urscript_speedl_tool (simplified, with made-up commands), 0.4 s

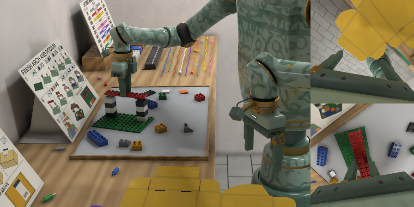R -142 617 1656, -2 100 -1, 40 1 92, 31. L 224 568 1040, 0 100 0, -35 0 94, 110. Base. Camera 736, -2 37 93, 100 6 0

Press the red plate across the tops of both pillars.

right: speedl(in_tool([0.003, -0.003, 0.011, -0.03, 0.00, 0.00]), a=5)
right: rq_move(255)
left: speedl(in_tool([0.000, 0.000, 0.000, 0.00, 0.00, 0.00]), a=5)
left: rq_move(0)
set_base([0.000, 0.000, 0.000])
